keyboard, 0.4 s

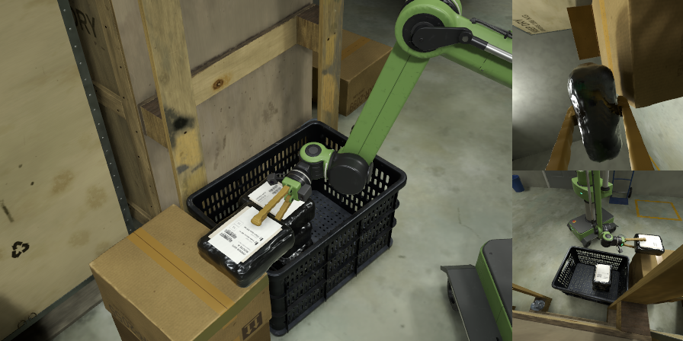R -50 1084 962, -57 15 -81, 9 99 12, 76. Camera 1614, -4 68 74, 100 6 0

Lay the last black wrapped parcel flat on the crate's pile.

> d7 f5 w54 e2 x20
